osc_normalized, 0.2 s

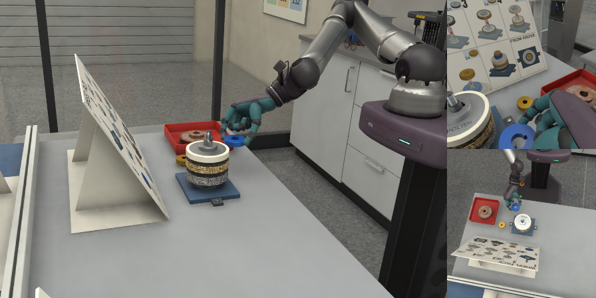R 476 -146 95, 50 38 -78, 61 -79 0, 31, tips 15 14 124, 16 77 125, 6 44 65, -10 41 58, -21 41 53. Base. Camera 935 792 504, -38 -84 -39, -92 40 5

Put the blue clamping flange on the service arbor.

[0.161, 0.095, 0.218, -0.002, 0.003, 0.079, 0.66, 0.005, 0.007, 0.001, 0.000, 0.000, 0.000, 0.000, 0.006, -0.005, -0.003, 0.005, -0.009, -0.001, 0.002, -0.006, 0.000, 0.000, 0.000]
